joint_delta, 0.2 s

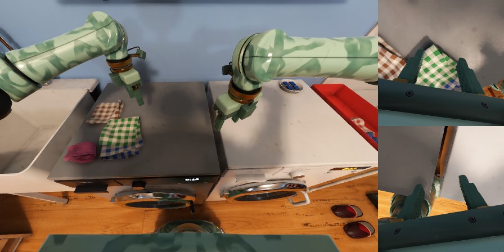R joints 113 38 -95 121 126 -102 86, 431 -122 985, 10 3 -99, 48 -88 2, 59. L joints 99 37 -80 87 131 -121 46, 558 206 979, 0 -2 -100, -71 -70 2, 55. Torso joints 269. Base. Head 0 52. Camera 170 0 1297, 62 0 -78, 0 -100 0

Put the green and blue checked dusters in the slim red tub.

R500500500500500500501500 L503525492520500510536504 B500500500 E501500
